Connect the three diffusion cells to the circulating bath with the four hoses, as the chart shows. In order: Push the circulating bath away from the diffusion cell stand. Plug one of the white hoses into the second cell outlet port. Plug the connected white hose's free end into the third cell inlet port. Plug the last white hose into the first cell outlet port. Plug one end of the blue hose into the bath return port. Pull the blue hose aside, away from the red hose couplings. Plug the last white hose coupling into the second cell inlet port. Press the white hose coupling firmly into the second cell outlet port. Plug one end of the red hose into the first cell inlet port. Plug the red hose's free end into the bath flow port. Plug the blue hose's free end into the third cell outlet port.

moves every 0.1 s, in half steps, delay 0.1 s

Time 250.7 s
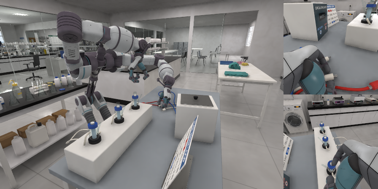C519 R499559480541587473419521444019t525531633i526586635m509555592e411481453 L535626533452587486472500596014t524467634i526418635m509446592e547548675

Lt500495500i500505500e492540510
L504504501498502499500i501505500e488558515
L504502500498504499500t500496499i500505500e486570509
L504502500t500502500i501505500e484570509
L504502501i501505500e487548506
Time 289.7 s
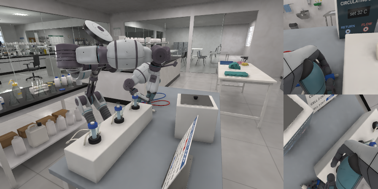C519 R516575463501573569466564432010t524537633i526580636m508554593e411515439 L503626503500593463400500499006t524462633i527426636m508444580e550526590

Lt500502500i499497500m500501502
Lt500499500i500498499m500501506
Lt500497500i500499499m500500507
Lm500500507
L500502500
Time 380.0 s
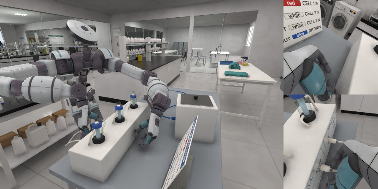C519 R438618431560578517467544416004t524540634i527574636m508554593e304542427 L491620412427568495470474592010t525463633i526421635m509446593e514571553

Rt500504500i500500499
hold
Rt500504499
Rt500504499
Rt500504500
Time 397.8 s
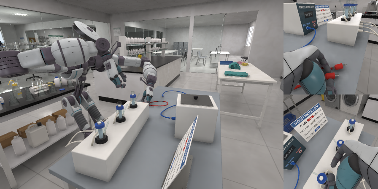C519 R474559467553578534493544411010t524537633i526579636m509554593e342522432 L501627550453587483466500594008t525462633i527423635m509446593e508556695

Lt500498500i501505500
Lt500496500i500501500
Lt501496498i501504498m500500499
Lt501492496i501508496m500501496
Lt501489494i502512494
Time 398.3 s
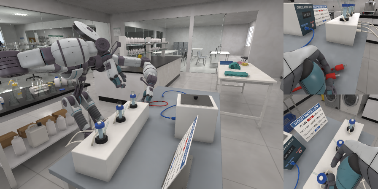C519 R474559467553578534493544411010t524537633i526579636m509554593e342522432 L500627550453587484468500595003t524460633i527426635m509446593e508557694

Lm500500496
L500502500t501490496i502511495m500500496
Lm500500496
Lm500500496
Li502511495m500500496
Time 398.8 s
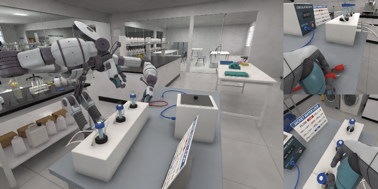C519 R474559467553578534493544411010t524537633i526579636m509554593e342522432 L500627550453587484468500595002t524459633i527427635m509446586e509557694

R504498501501500503500 L500496500
R520488510503498508500 L500472500t501489495i502512494m500500496
R541478521507496516500 L499444497502498501500
R563468531510492523500 L501420492503494503500e504462500
R576466536514490531500 L503412488506488507500t502489495m500499498e508454490
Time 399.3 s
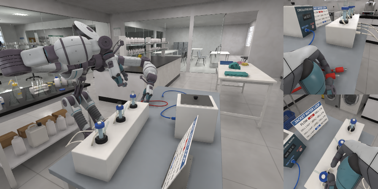C519 R479556470546580538491547412010t524537633i526579636m509554593e355517433 L500619549453587484467499594002t524459633i527428635m509446580e509553695

R585472542515490532500 L502414484513480511500
R588484543515490532500 L501424481518472514500
R588502543517490533500e637480541 L502428477518468514500
R586522543518488531500e632492546 L501428475516468513500
R581542540519488529500e620510545 L500428472516468515500
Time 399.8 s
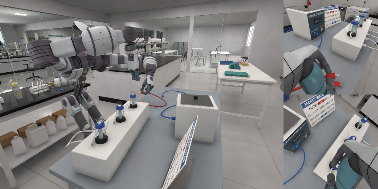C519 R500552481518583553484556419010t524537633i526579636m509554593e391510442 L500598545447583484448483584002t524459633i527428635m509445579e512541690

R573558533519490529500e613522547 L500430472516466513500
R561574526519490529500 L499432470515466512500
R548584521518492526500 L497432469515464510500
R535594516511494515500 L493432469515464510500e512448459
R523598511506498507500 L485432466513464510500e509442454
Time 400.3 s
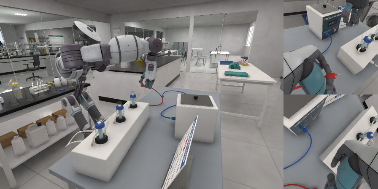C519 R515570490492574567475564427010t524537633i526579636m509554593e415520453 L500580537444580478428466560002t524459633i527428635m509445579e515529680

R509594506 L475438464512464509500
R502580501 L466444461512464509500
R498562499 L458454460512464509500
R500542500 L450460459510462506500
R500520500 L443472460510462506500e502444430
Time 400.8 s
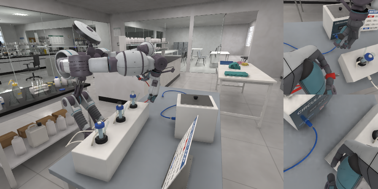C519 R517590491490572568475564428010t524537633i526579636m509554593e417529453 L494567528446578468417455533002t524459633i527428635m509445579e517519669

L437480462509462506500e498444424
L433486463509462504500e497446421
R500498500 L431492462507462503500e493450413
L434502461507460503500e491454408
L433510463507460503500e487458402
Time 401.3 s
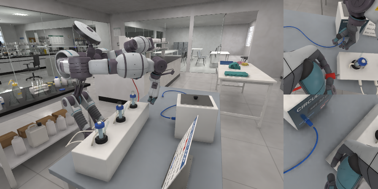C519 R517592491490573568475564428010t524537633i526579636m509554593e417530453 L478561517455578457413450500002t524459633i527428635m509445579e516505649

L435520464506460502500e485466402
L438532467506462500500e481470400
R500500500 L445544470504462500500
L451550472504460500500
L458558477503460499500
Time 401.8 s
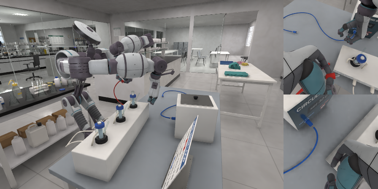C519 R517592491490573568475564428010t524537633i526579636m509554593e417530453 L463568508472580447420450467002t524459633i527428635m509445579e512497623

L463564479503460497500
L466568482501460496500e471508405
L468570483502460494500e470510407
L468570483500462494500e468518408
Re500492500 L470570484500462494500e464526406
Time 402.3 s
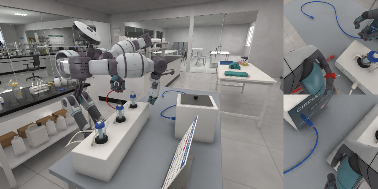C519 R517592491490573568475564428010t524537633i526579636m509554593e417530453 L453587502497582442438453437002t524459633i527428635m509445579e504499594

L472570483500460494500e464532411
L477570482499460491500e462536412
L483574483497462490500e461542418
L493572480497464490500e475570432
L505568483497466490500e497604454
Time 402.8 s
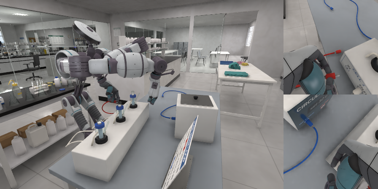C519 R517592491490573568475564428010t524537633i526579636m509554593e417529453 L449605497523580445460456420002t524459633i527428635m509445579e495511572

L515562484498472493500e511620477
L522550487e518604498
L522538494499496497500e518580509
L514518497e510542508
hold
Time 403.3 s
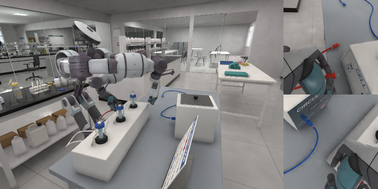C519 R517592491490573568475564428010t524537633i526579636m509554593e417529453 L453619494535578449471457414002t524459633i527428635m509445579e498534570

hold
hold
hold
L502500501
hold
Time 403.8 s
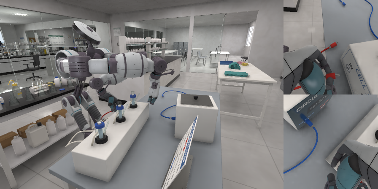C519 R517592491490573568475564428010t524537633i526579636m509554593e417529453 L453619494535578448471457415002t524459633i527428635m509445579e498534570

hold
hold
R502518501 L513500501501496503500
R506538500 L525500501500492504500
R508550501 L534500501500490506500
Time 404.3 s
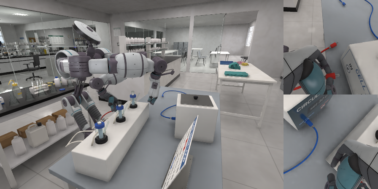C519 R517593491491573568475564428010t524537633i526579636m509554593e417530453 L454619494535578449472457414002t524459633i527428635m509445579e499534571

R508548501 L533500498500492506500
R506546500 L525500497501494503500
R504546501 L517500496
R504546501 L512500496
R506546500 L510500495
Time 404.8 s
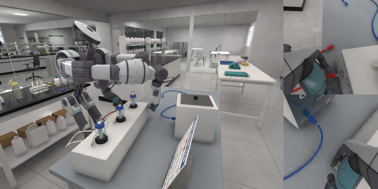C519 R519607491490573568475564428010t524537633i526579636m509554593e419537454 L462619494536580451479456413002t524459633i527428635m509445579e502535575

R504542501 L510500497
R499534504 L510500497
R491524505
R490512505
R493504502
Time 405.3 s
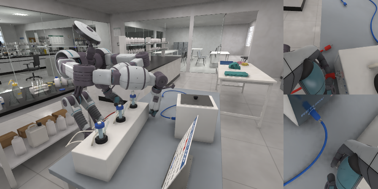C519 R519616492490573568475564427010t524537633i526579636m509554593e419541454 L463619493536580451479456413002t523459633i527428635m509445579e502535575

L505502498
hold
hold
hold
R497500501 L510500495499496504500t502486494i503514493m500499500
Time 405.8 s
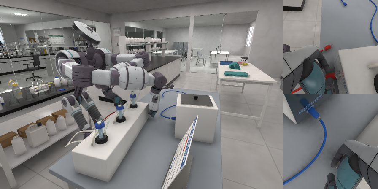C519 R518616492490573568475564427010t524537633i526579636m509554593e419541454 L463619493536579451479456413002t523459633i527428635m509445579e502535575

R493502502 L517500496497494507500t504478489i505522488m500500501
R490502503 L522500494493492508500t504475486i505525485
R493502502 L520500493490492509500t505474485i505525484
R490502503 L523500492487492510500m500499499
R488502504 L527500491486492509500
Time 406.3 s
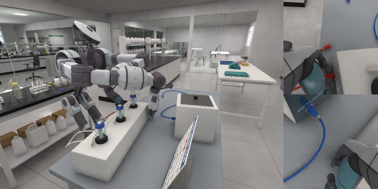C519 R517616493490573568476564427009t524537633i526579636m508554593e418541453 L465618492534579449486450414001t521458632i527428635m509445580e505537580

R487502506 L527502491486492509500
R485502505m501500500 L524502492485494511500
R483504506 L522502494486496509500
R481504505 L524502494487498506500
Rm501500500 L521502495492498503500
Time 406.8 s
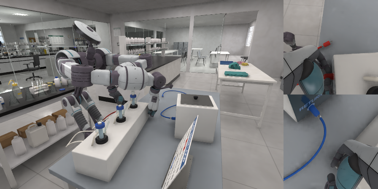C519 R516616493488573568478564427009t524537633i526579636m508554593e417541453 L467618491531575442494440420001t517457632i527428635m509444579e508539586

R481502505
L519502495
Rm502500500
hold
hold
